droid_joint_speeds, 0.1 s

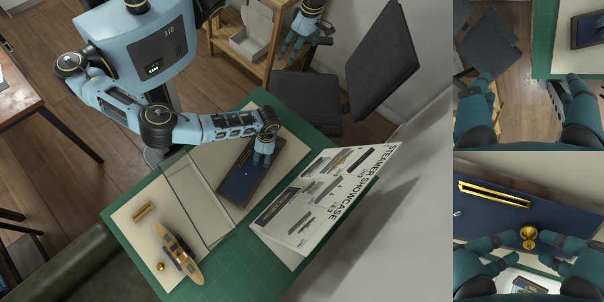R joints 87 -7 -104 57 91 -72 -54, 516 92 859, 9 5 -99, -49 87 0, 28, tips 19 -23 109, 19 22 109, -19 22 109, -19 -22 109. L joints 148 81 -126 116 106 -106 124, 378 366 1083, 0 0 -100, 0 -100 0, 112, tips 19 66 131, 19 -66 131, -19 -66 131, -19 66 131. Torso joints 682. Base. Camera 702 -278 1687, -32 30 -90, 69 72 0

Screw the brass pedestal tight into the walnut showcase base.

[-0.08, -0.01, 0.06, -0.06, 0.13, 0.00, -2.17, 0.75, 0.000, 0.000, 0.000, 0.000, 0.000, 0.000, 0.000, 0.000, 0.000, 0.000, 0.000, 0.000, -0.01, 0.01, -0.01, 0.02, -0.02, 0.02, 0.00, 0.00, 0.000, 0.000, 0.000, 0.000, 0.000, 0.000, 0.000, 0.000, 0.000, 0.000, 0.000, 0.000, 0.010, 0.000, 0.000, 0.00]
